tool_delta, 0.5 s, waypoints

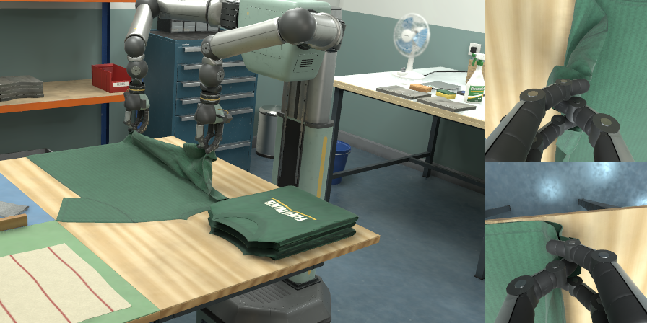R -345 676 2276, 0 100 1, 78 0 62, 0, tips 0 3 140, 23 -11 139, 0 18 149, -23 -10 140. L -65 601 1889, 0 100 0, -77 0 -64, 0, tips 0 -7 140, 23 15 139, 0 -19 151, -23 12 140. Base. Camera 733, 2 32 95, 100 -8 0

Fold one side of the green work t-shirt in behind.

R500525506500499500500t500518486i500500499m500473489r500497498 L500448507500500500501t500483486i500500500m500532486r500501499 B500500500
